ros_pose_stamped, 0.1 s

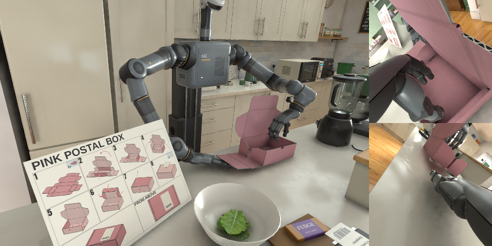R 437 -273 885, 11 26 -96, 35 89 28, 27, tips 58 103 74, 33 140 100, 6 153 101, -22 144 97. L 525 94 1021, 1 -1 -100, 21 98 -1, 60, tips 17 -8 123, 27 -84 125, 6 -85 124, -16 -85 121. Base. Camera 1090 -870 1448, -76 55 -35, 57 82 2
right_pose: {position: {x: 0.4366, y: -0.2733, z: 0.8851}, orientation: {x: 0.183, y: 0.973, z: 0.140, w: 0.031}}
right_gripper: {position: 0.0271}
right_thumb: {thumb_x: 0.0581, thumb_y: 0.1031, thumb_z: 0.0739}
right_index: {index_x: 0.0330, index_y: 0.1405, index_z: 0.0996}
right_middle: {middle_x: 0.0056, middle_y: 0.1529, middle_z: 0.1013}
right_ring: {ring_x: -0.0218, ring_y: 0.1438, ring_z: 0.0973}
left_pose: {position: {x: 0.5248, y: 0.0942, z: 1.0207}, orientation: {x: 0.107, y: 0.994, z: -0.004, w: 0.003}}
left_gripper: {position: 0.0596}
left_thumb: {thumb_x: 0.0167, thumb_y: -0.0085, thumb_z: 0.1235}
left_index: {index_x: 0.0270, index_y: -0.0844, index_z: 0.1246}
left_middle: {middle_x: 0.0056, middle_y: -0.0846, middle_z: 0.1243}
left_ring: {ring_x: -0.0160, ring_y: -0.0853, ring_z: 0.1213}
base: {forward: 0.0000, left: 0.0000, turn_left: 0.000}

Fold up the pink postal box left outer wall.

right_pose: {position: {x: 0.4370, y: -0.2735, z: 0.8849}, orientation: {x: 0.183, y: 0.972, z: 0.140, w: 0.030}}
right_gripper: {position: 0.0268}
right_thumb: {thumb_x: 0.0573, thumb_y: 0.1035, thumb_z: 0.0738}
right_index: {index_x: 0.0337, index_y: 0.1422, index_z: 0.0970}
right_middle: {middle_x: 0.0056, middle_y: 0.1530, middle_z: 0.1012}
right_ring: {ring_x: -0.0218, ring_y: 0.1444, ring_z: 0.0966}
left_pose: {position: {x: 0.5253, y: 0.0701, z: 0.9946}, orientation: {x: 0.129, y: 0.992, z: -0.004, w: 0.003}}
left_gripper: {position: 0.0595}
left_thumb: {thumb_x: 0.0168, thumb_y: -0.0086, thumb_z: 0.1235}
left_index: {index_x: 0.0267, index_y: -0.0847, index_z: 0.1245}
left_middle: {middle_x: 0.0056, middle_y: -0.0846, middle_z: 0.1242}
left_ring: {ring_x: -0.0161, ring_y: -0.0855, ring_z: 0.1213}
base: {forward: 0.0000, left: 0.0000, turn_left: -0.001}
